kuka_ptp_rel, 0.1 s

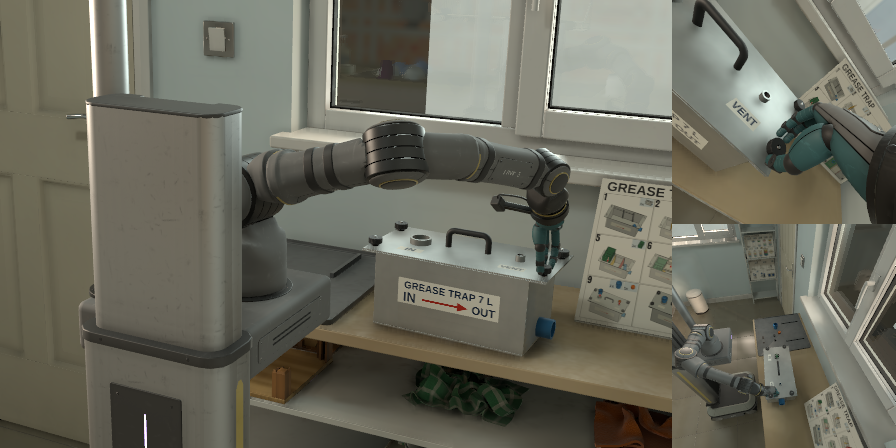R joints 100 69 71 80 -46 44 -34, 416 -401 173, -1 -1 -100, 100 -3 -1, 29, tips 12 19 104, 18 60 105, 3 60 105. Torso joints 574. Base. Camera -1167 -705 692, 88 39 -28, 42 -91 3

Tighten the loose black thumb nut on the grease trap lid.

PTP_REL {A1 -0.62, A2 0.21, A3 0.04, A4 -1.13, A5 0.34, A6 1.11, A7 -1.04}
GRIP(20.9)
